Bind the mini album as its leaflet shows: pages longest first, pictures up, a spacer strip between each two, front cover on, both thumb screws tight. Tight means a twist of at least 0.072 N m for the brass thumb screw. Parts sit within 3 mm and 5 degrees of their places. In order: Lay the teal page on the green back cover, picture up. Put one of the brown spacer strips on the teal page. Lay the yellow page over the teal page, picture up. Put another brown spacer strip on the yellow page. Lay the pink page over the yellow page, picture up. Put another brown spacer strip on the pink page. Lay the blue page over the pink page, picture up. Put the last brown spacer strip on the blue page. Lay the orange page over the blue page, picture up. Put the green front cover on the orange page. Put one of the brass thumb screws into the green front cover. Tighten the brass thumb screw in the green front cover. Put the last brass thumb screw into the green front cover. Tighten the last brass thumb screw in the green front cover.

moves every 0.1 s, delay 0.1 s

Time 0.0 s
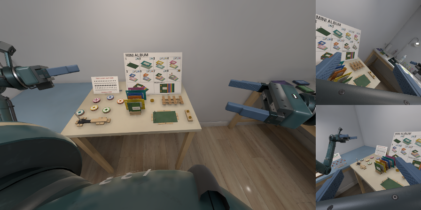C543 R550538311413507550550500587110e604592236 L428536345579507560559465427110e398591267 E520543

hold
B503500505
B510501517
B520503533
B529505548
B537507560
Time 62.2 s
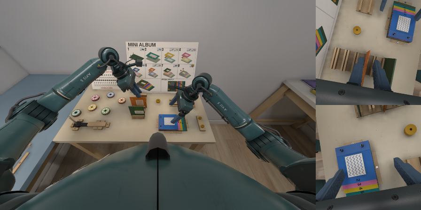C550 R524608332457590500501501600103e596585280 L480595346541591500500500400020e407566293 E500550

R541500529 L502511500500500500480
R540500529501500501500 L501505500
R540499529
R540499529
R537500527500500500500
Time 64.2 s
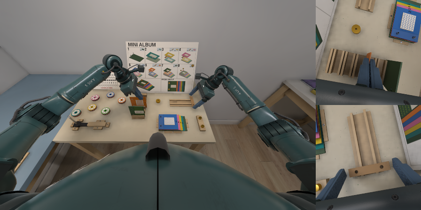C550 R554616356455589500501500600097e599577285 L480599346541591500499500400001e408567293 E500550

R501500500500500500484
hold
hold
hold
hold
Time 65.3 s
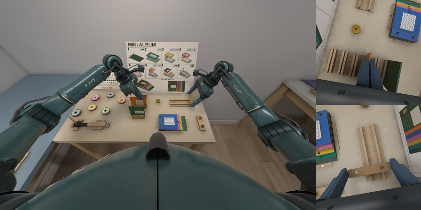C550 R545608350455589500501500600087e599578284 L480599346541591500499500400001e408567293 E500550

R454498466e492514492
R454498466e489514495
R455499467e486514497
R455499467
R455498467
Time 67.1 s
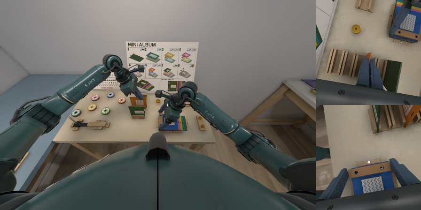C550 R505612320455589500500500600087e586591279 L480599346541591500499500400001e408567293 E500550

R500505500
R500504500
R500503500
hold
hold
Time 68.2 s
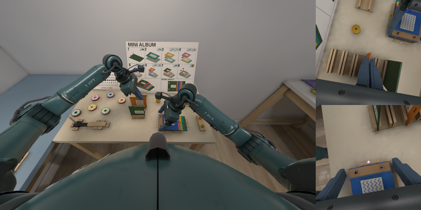C550 R505614320455589500500500600097e586591279 L480599346541591500499500400001e408567293 E500550

R507482501502499501500e504497501 L500477500
R508475502506497501500e507494503 L500462500
R506475503510494502500 L501452499
R502476504513492503500 L505455499496498499500
R500478504513491503500 L511467499490494497500
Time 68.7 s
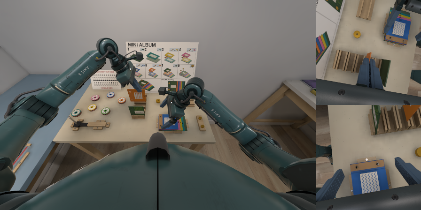C550 R508603322452587508493487599107e589589280 L481581346542591498501498400001e409559298 E500550

R500479504513491503500 L516481499486491496500
R500479504514492503500 L517491499484490496500e519501509
R500478504514492503500 L518497499484490496500
R499478504514492503500 L518500498484490496500
R499478504513491503500 L518500499485490496500
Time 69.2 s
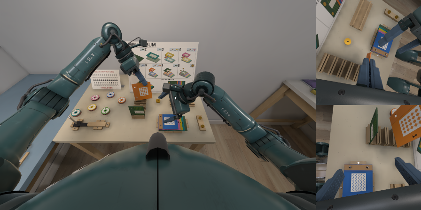C550 R508591324445581521479462590107e594585281 L490575345550585482517470406001e418558302 E500550

R499479504513491503500 L518500499485490496500
R500479504514492503500 L518500499485490496500
R500478504514492503500 L518500499485490496500
R499477503513492503500 L518500499485490496500
R499478503513492503500 L517500500485490495500
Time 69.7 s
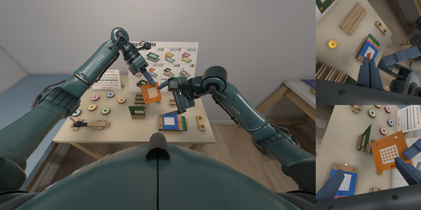C550 R507579326437571531469440574107e597582281 L500575345560574470530444423001e425560304 E500550

R497482505512493503500e501499500 L516500500486491496500
R491488509509494502500e494501503 L515499500488492497500
R490495509505496501500 L511500500491494498500
R494498505
R498500501501500500500
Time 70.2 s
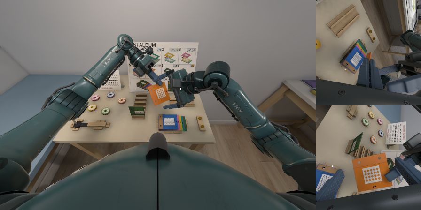C550 R504574329432564534465430562107e596582282 L506575345568564464535429439001e430563304 E500550

hold
hold
R491509504499500500492
R483517507498499500500
R482517508
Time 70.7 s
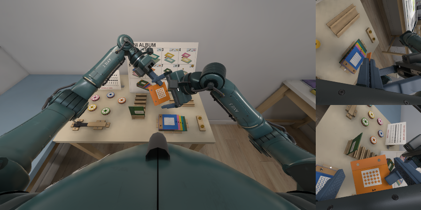C550 R500578331432565534464430562099e593584283 L506575345568565465535429439001e429563304 E500550

R486512506
R493507503 L500499500
hold
R500500501
R500500500500500500484
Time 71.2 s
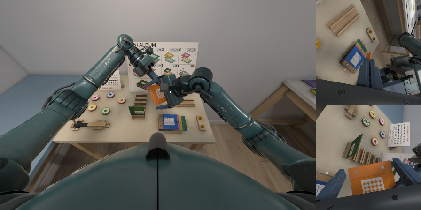C550 R497581332431565533464430562099e590585284 L506575345568565465535429439001e429562304 E500550

R500500500
hold
hold
hold
hold
L500500501500500500515
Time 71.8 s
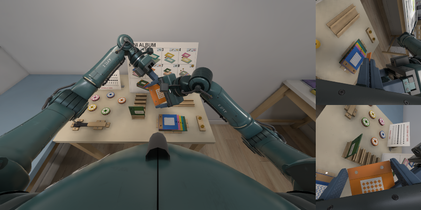C550 R497581332431565533464430562089e590585284 L506575345568565465535429439001e429563304 E500550

hold
L500500500
hold
R502505497499501499500 L494495501500501500510
R506514490496503499500 L483487506502501500500
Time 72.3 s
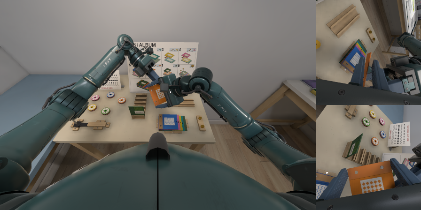C550 R497582332432565533464431563089e590585283 L505575345567565464535429438024e429562304 E500550

R508520487492506498500 L476486504506503501500
R508520489487508497500 L476493497510507503500
R506519492485510496500 L478501491513510505500
R505518494484511495500 L480505488515510505500
R504516494484511495500 L481506487515510505500
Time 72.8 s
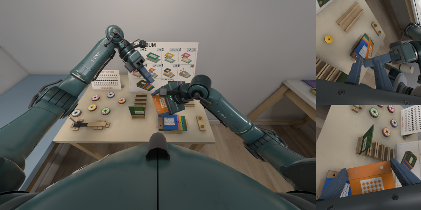C550 R501592326441576527472449581089e590587281 L493572343559575470530445422026e420560303 E500550

R505515494484510496500 L481506487515510505500e477497492
R505516493484510496500 L482506488515510505500e476495492
R505516493484510496500 L482505488514510505500e478496491
R504516494484511496500 L482505488514510505500
R505516494484511496500e490505500 L482505488515510505500
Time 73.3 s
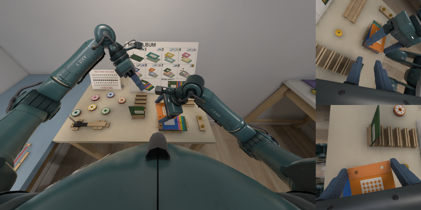C550 R503600323451586514487477596089e587588282 L483574337548586482518471406026e409558298 E500550

R504517493485510496500e491506499 L482505488515510504500
R504519493486510496500e493505498 L482505488514510504500
R503520495489507497500e495505496 L483505489513510505500
R502520497494504498500 L485504491512509504500
R501514500 L490502494508506503500
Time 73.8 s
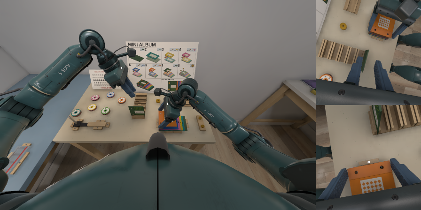C550 R505610320457590501500499600089e584591280 L475577331539592497501497400026e399558291 E500550

R500507500 L495501497
R500502500
L500500500500500500500
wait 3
R500501500
R500502500
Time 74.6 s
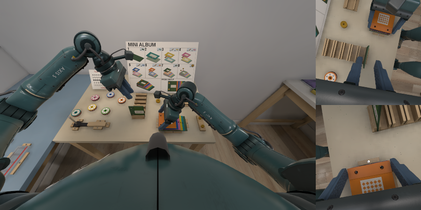C550 R505612320458591501501499600089e584592279 L473577330537593500499500400026e397558290 E500550

R500503500
R500504500
R500504500
R500503500
hold
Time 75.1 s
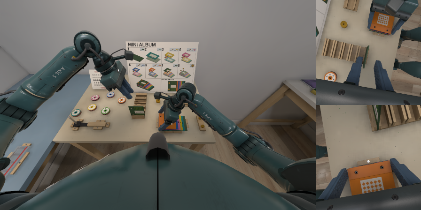C550 R505613320457591501501499600089e584592278 L473577330537593500499500400026e397558290 E500550

hold
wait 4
R500500500500500500510
R500500500500500500507
hold
hold
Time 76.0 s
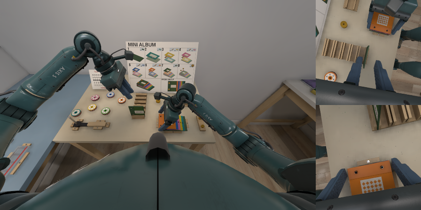C550 R505614320458591501501499600096e584592278 L473577330537593500499500400026e397558290 E500550

R501497500500500500511 L502504500500500500494
R506488500 L506514500
R509482500 L512524500
R506488500 L516532501
R502496500 L516535501
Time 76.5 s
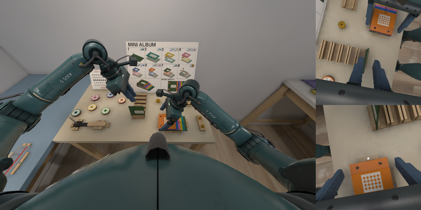C550 R508608320457591501501499600107e586591280 L478586330537593499499500400020e400562290 E500550

L512531500
R500500500 L509525500
L505519500
L502513500
L500507500
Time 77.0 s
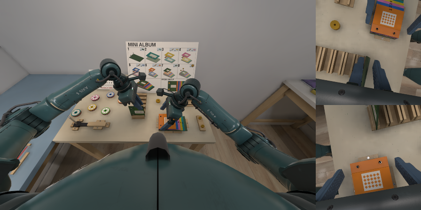C550 R508608320458591501501499600107e586591280 L482599330537593499499500400020e402568289 E500550

L500502500
hold
L500500500500500500480
hold
hold
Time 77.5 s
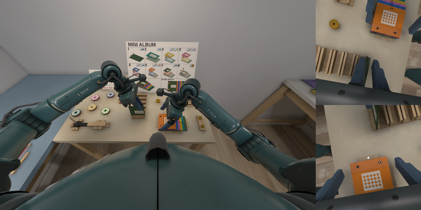C550 R508608320458591501501499600107e586591280 L482599330537593500499500400007e402568288 E500550

hold
hold
hold
R502490501502498501500 L500484500
R505481502505496502500 L500468500
R504478503509494502500 L501455500
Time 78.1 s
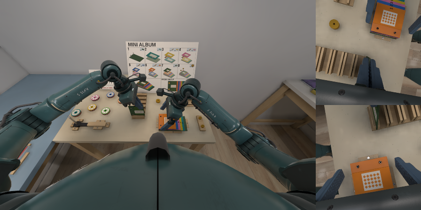C550 R508606321457590502499497600107e587589281 L482595330537593500499500400002e402565290 E500550

R501480503512492503500 L502452501498499499500
R499481504513492503500 L507460504493496498500
R499481504513492503500 L513473507488492497500
R499481504513492503500e504498499 L516487509485490496500
R499481504513492504500 L517495510485490496500
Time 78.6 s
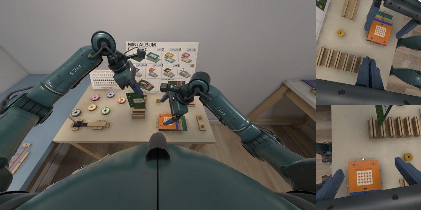C550 R509595323451586515486475596107e591587281 L486575332541591491507488401002e409558298 E500550

R498482503513491504500 L517499510485490496500
R499481504513491503500 L517500510485490496500
R499481504513492503500 L517501510485490496500
R499481503513492503500 L517500511485490496500
R499481503513492504500 L517500511485490496500
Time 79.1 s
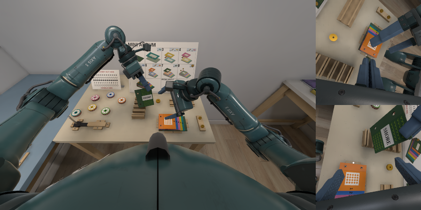C550 R508585324443577527474452584107e594585281 L495575338550583475523459411002e419559303 E500550

R498480503513491504500 L516500511485490496500
R498480503512491503500 L517500511485490495500
R497481504512492503500 L517500511485490495500
R493487507510494503500 L515500509487491496500
R490493509507496502500 L512499508489493497500
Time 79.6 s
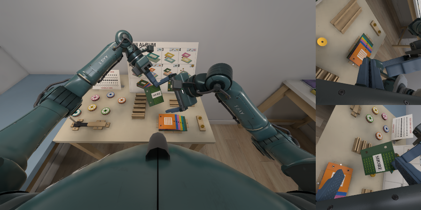C550 R507575326433567534466433566107e597583281 L503575343562569464533435432002e428559305 E500550

R492497507 L507500505494496499500
R496499503501499500500
hold
L499500500500500500500
R499502500500500501492
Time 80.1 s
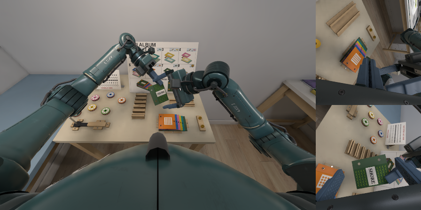C550 R504574329432564535465429561107e595583282 L506575345565566462535430438002e430559306 E500550

R492509505500500500500
R484515509
R482515509
R487512507e487507500
R493507504
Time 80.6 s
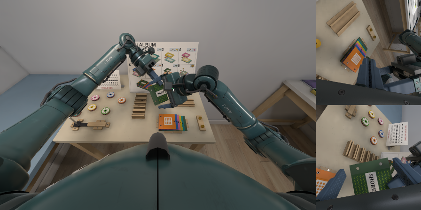C550 R498579332432565534464430561099e590586283 L506575345565566462535429438002e430559306 E500550

hold
L500500500
R500499500500500500484
hold
R500500500
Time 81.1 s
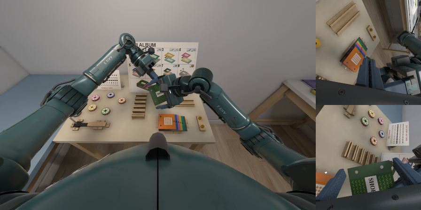C550 R497581332432564535465430561093e589586283 L506575345565566462535429438002e430559306 E500550

hold
hold
hold
L500500500500500500514
hold
hold
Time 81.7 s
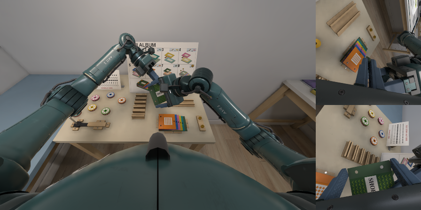C550 R497581332432564535465430561089e589586283 L506575345565566462535430438014e430559306 E500550

hold
R503505496499501500500 L494495502500500500510
R506513490497502499500 L484486507501500500500
R508518487493504498500 L474484504505503501500
R507519490489507497500 L468490494510507502500
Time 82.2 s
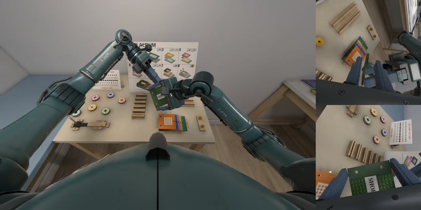C550 R499585329434567533466433566089e591588280 L500571346564567463534432436026e427557306 E500550

R505517493486509497500 L466497486514508503500
R504515494485509496500 L467501483515509503500
R505514494485509496500 L469503483515510503500e466501485
R505514495486509496500 L470503483515510503500e466497485
R504514495486510496500 L469502482515510503500
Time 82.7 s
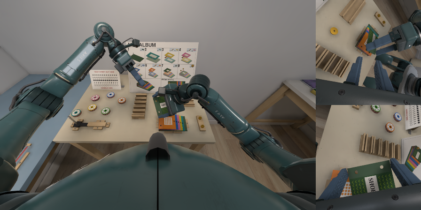C550 R502594326443579524475455586089e588589280 L483571338555579473525454415026e409557299 E500550

R504514494486510496500 L469502482515510503500
R504514494486509496500 L470502483515509503500
R504514494486509496500 L470502483515509503500
R504513494486509497500 L469502483515510503500
R504513494485509497500 L469502483515510503500
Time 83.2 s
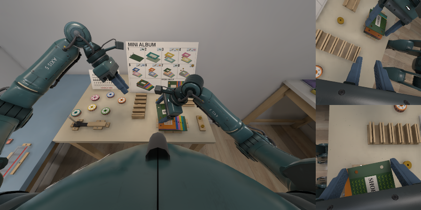C550 R504601323452587512489480597089e585590281 L466572329547588488511481402026e393556287 E500550

R504515494486509496500e491505498 L472501484514509503500
R503518495487508496500 L476501487513507503500
R503519496491506497500 L483501491509505502500
R501517498496503499500 L492500496
R500513500499501500500
